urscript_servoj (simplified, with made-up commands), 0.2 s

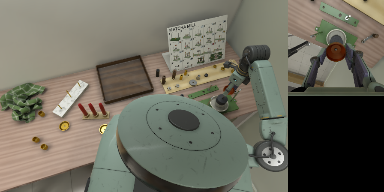R joints 100 109 -67 105 -65 105 -38, 543 -291 187, 0 0 -100, 78 -62 0, 51. Torso joints 613. Base. Camera 10 53 941, 50 8 -86, 14 -99 -1
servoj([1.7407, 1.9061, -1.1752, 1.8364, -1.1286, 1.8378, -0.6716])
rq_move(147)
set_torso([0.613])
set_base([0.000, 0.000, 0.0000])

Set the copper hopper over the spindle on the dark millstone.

servoj([1.7448, 1.8891, -1.1918, 1.8581, -1.1451, 1.8206, -0.6661])
rq_move(152)
set_base([0.000, 0.000, 0.0001])
